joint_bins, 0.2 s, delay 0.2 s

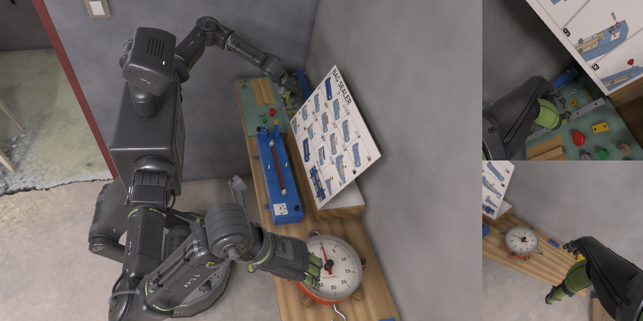R joints -9 100 62 93 98 -105 11, 342 -478 429, 0 0 -100, 100 0 0, 96, tips 15 -12 123, 21 106 124, 4 106 125, -13 107 122, -28 104 102. L joints 100 67 -107 106 59 -63 56, 517 355 98, -4 9 -100, -99 -15 3, 8, tips 15 -30 124, 16 -63 126, 6 -43 74, -10 -40 66, -22 -39 60. Torso joints 423. Base. Camera 233 -730 1095, 5 62 -79, 100 -5 3

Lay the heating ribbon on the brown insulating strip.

128 127 128 129 127 128 128 255 128 128 128 128 128 128 128 128 128 128 128 128 128 128 128 121 126 123 95 146 155 101 21 128 128 128 128 128 128 128 128 128 128 128 128 128 128 128 130 128 128 128
